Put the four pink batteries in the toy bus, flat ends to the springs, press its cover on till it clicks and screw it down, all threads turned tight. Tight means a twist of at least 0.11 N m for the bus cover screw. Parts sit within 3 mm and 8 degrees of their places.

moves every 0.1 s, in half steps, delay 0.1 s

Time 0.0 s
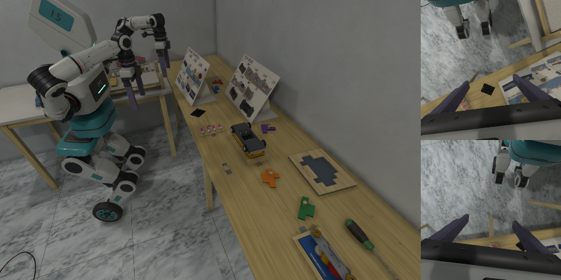C540 R409623470500600500497500600128e363569412 L429620550500600500497500600128e370567595

hold
B501500498
B505500491
B511500482
B516500474
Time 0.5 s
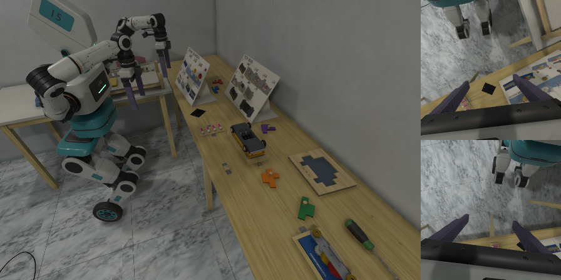C540 R410623468500600500499500600128e363569411 L431620548500600500499500600128e372567594

L502502498 B521499466
R500500498 B526499458
B530499450
L502500498 B534498443
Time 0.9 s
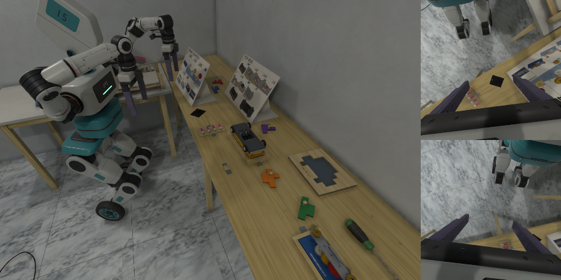C540 R414623456500600500510500599128e361569406 L444620534500600500510500600128e389567587

B538498437
B541497432
B543497428
R498500498 B546497425
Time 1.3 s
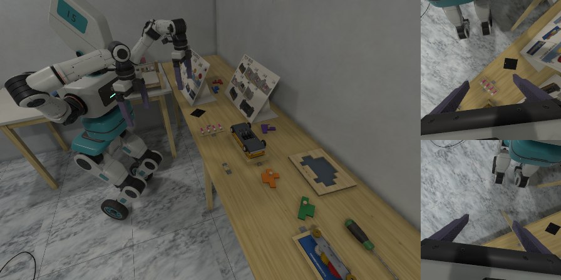C540 R418623435500600500529500596128e356569397 L463620505500600500529500596128e418567569

L500500498 B547497422
B548496420
B549496419
B549496419
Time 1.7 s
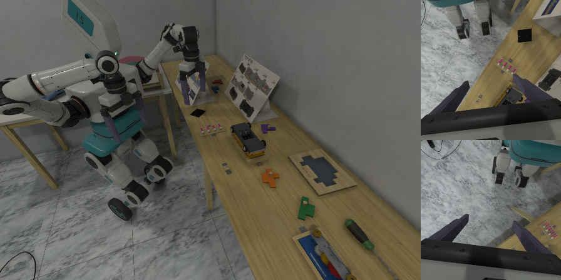C540 R417623409500600500551500586128e348569386 L478620466500600500551500586128e449567540

B548497420
B546497422
B545497425
R500500500 B543497429
